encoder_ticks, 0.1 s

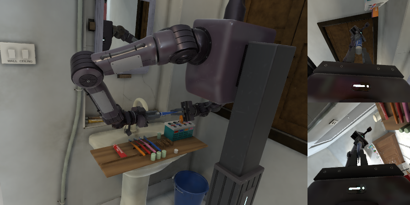R joints 31 62 -92 107 10 41 -25, 322 -34 235, 13 99 1, -47 6 -88, 8. L joints 53 61 -112 99 12 56 29, 331 74 236, -8 -100 1, 97 -8 24, 21. Torso joints 829. Base. Camera -432 693 623, 75 -58 -31, -58 -81 11
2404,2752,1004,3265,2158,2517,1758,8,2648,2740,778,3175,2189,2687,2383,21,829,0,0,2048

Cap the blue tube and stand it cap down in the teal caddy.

2368,2755,1055,3273,2122,2508,2034,6,2694,2721,702,3170,2269,2683,2131,0,829,0,0,2048
